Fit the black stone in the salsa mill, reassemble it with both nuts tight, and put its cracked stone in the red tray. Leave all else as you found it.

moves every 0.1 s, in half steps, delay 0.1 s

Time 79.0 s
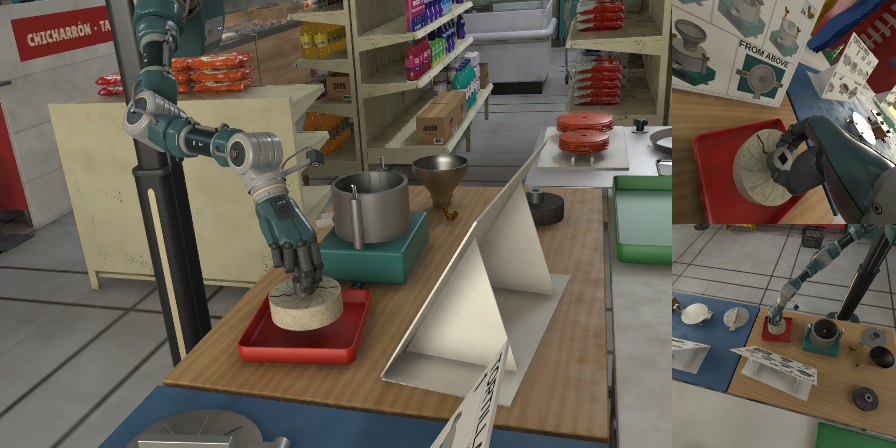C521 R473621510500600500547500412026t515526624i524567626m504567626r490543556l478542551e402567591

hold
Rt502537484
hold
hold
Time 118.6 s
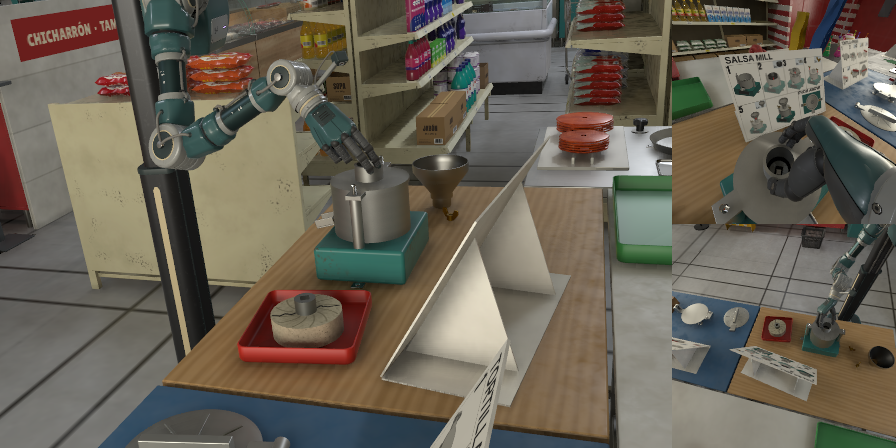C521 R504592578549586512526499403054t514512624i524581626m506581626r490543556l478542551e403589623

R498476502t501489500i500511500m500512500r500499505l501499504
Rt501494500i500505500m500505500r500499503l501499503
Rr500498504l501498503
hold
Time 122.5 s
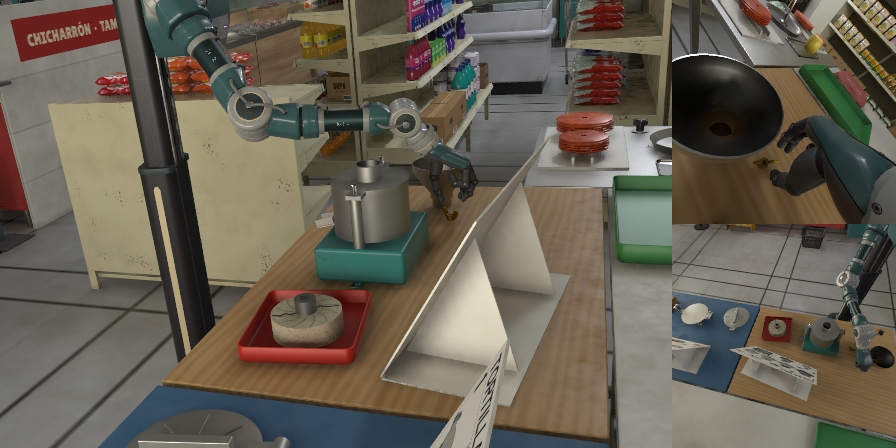C521 R551632624500600500599500515033t515523625i524571625m507571625r490540566l478539560e446574619

R494524511500496500500
R494532513500496500500
R494532511500496500500
R497532508
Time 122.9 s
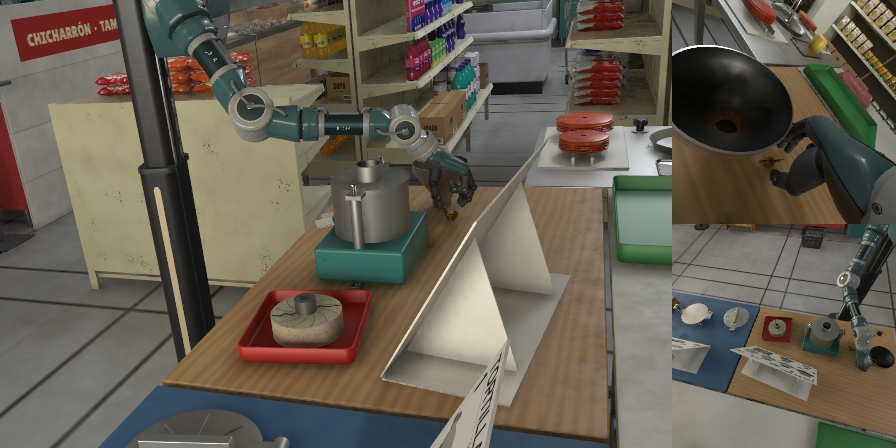C521 R550636625500600500598500518033t515523625i524571625m507571625r490540566l478539560e446575620

R497526504t500504500i500498500m500498500
R498516502t500510500i500492500m500492500
R498508502t500511500i500489500m500488500
Rt500505500i500490500m500493500
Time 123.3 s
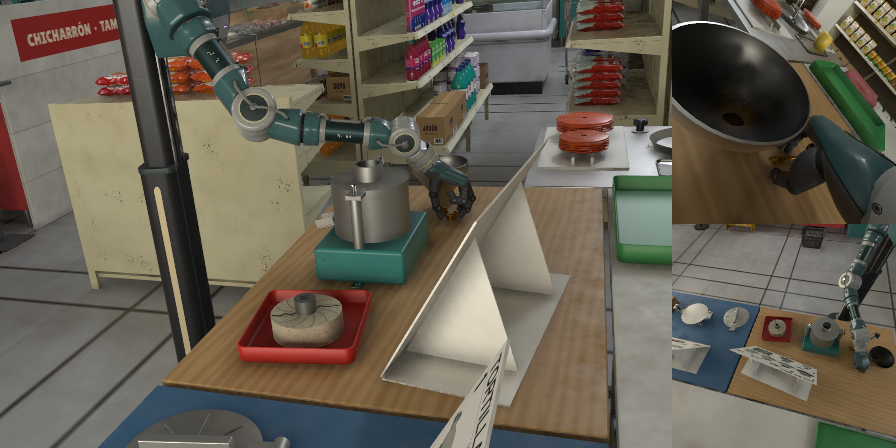C521 R550643626500600500598500519026t515527625i524568625m507568625r490540566l478539560e447575623

R497500504t500505500i500495500m500495500
Rt500500499i500495500m499500500
R498498502i500495500
Rt500505498i500498499m500498499
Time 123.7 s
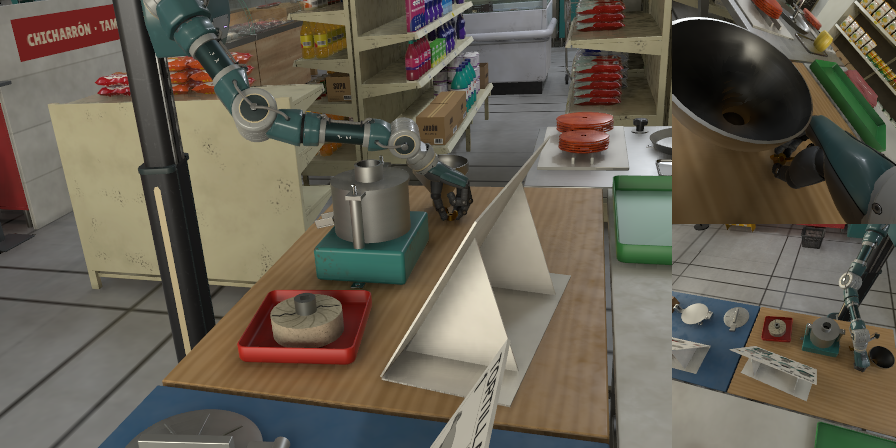C521 R550643626500600500598500519012t515533625i524559626m506561626r490540566l478539560e447576623

R498500502t501514497i499496498m500494498r500500498l501500498
Rt502515496m500494498r500500497
Rt501511497r500500497l501501497
Rt501512496i498494498m500493497r500500497
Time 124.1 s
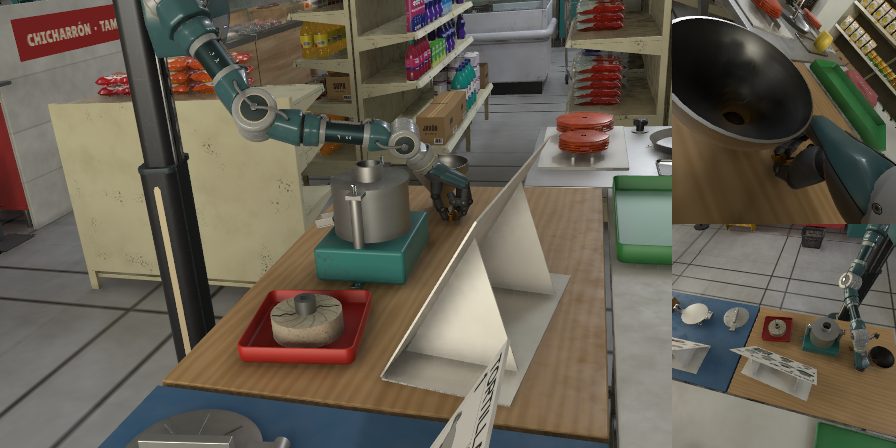C521 R550643626500600500598500519009t515535624i524558625m506560625r490540564l479539558e447576623

Rt501514496m500492497r500500497l501500497
R500496502t501515495i498493497r500500497l500500498
R500480502r500500497l500500498
R498458502i499492497m499492496r500501497l500500498
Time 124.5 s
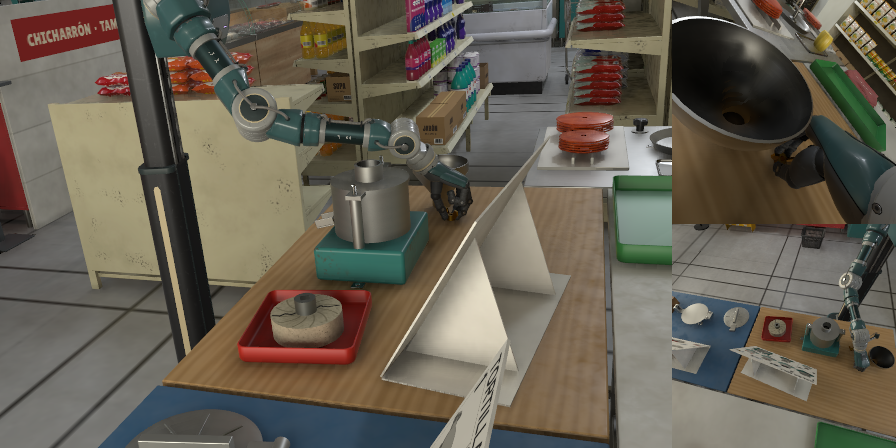C521 R550643626500600500598500519009t515535624i523558625m506560625r490540561l479540555e447576623

R492434497498504500500t502516494l500501498
R488416488498510500500m500491496r500501498l500501498
R480408476500514500500t502517494i498492497m500491496r500501498l500501498
R472406465500518500500t502519493i498491497m500490496
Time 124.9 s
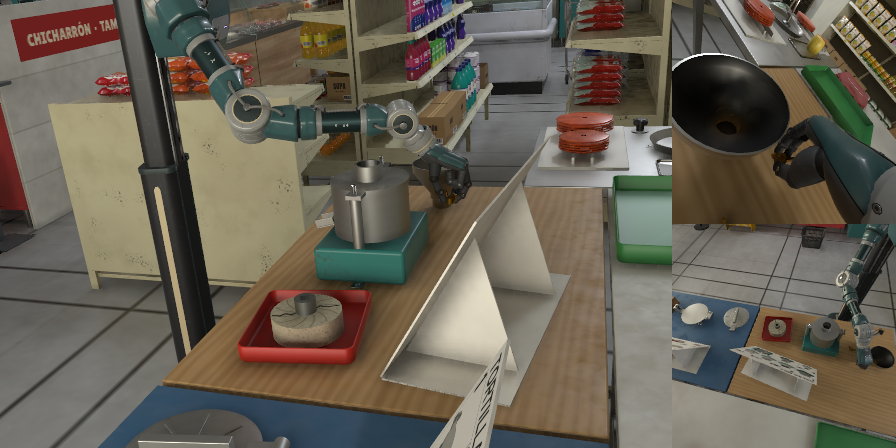C521 R549630624500600500599500515008t515536624i524558625m506560625r490541558l479541553e443575618

R461410455500520500500i498490496m499489495r499501499l500501499
R457418446502522500500r499501499
R452426439502524502500r500502499
R448430434500526502500
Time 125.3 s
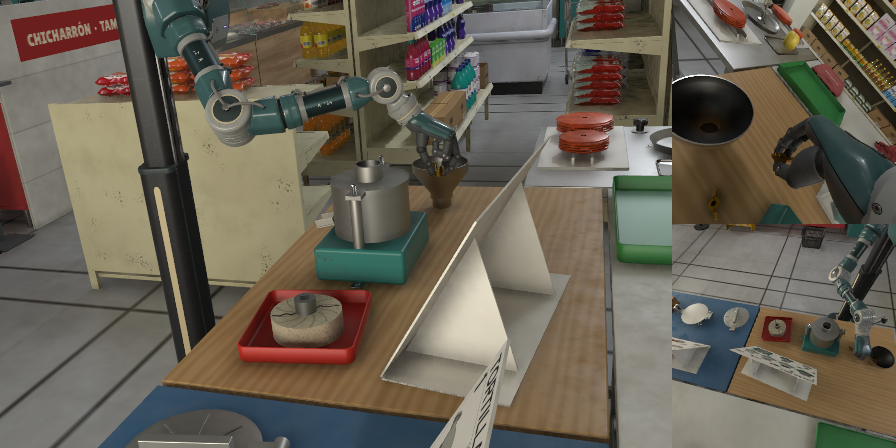C521 R541611614501600500600499500008t515536624i524557625m506559625r490542556l478542551e435573609

R445436432500526500500
R443442429500526500500
R441448427500528502500
R440452425500528502500
